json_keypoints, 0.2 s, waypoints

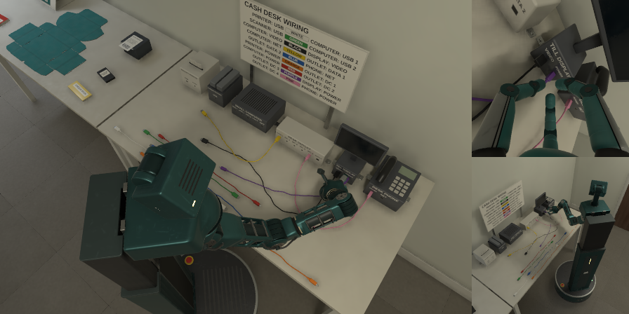R 622 246 86, 57 56 -61, 82 -41 39, 21, tips 0 -18 152, 16 9 153, -16 9 153. Base. Camera 158 -327 1292, 4 53 -85, 99 -12 -3
{"arm": {"points": [554.5, 178.6, 158.6, 605.7, 254.0, 78.0, 639.2, 237.4, 93.9], "thumb": [0.0, -18.3, 152.3], "index": [16.2, 9.3, 152.7], "middle": [-16.4, 9.5, 152.5]}, "base": [0.0, 0.0, 0.000]}

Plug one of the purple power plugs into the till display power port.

{"arm": {"points": [595.2, 209.5, 135.2, 641.8, 280.1, 47.7, 675.9, 264.5, 62.6], "thumb": [0.0, -18.8, 152.3], "index": [15.9, 8.9, 152.6], "middle": [-16.2, 9.6, 152.5]}}
